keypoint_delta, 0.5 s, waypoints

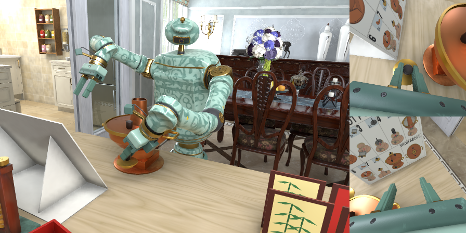R -355 191 925, -37 82 -44, -76 0 65, 55. L -132 328 686, -56 76 33, 50 0 86, 21. Base. Camera 1234, 1 28 96, 100 -5 0

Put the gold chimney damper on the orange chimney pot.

R500500500 L485384541478498468503498502 B500500500
